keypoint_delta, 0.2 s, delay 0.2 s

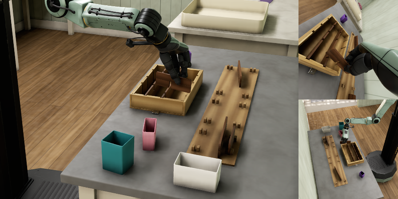R 114 624 1505, 29 94 -16, 48 0 88, 1, tips 19 47 149, 31 67 150, 8 67 150, -14 51 67. Base. Camera 748, 1 42 91, 100 -2 0

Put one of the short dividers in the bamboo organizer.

R485513525508502519498502514t502518493i498492497m499491496r500500500 B500500500
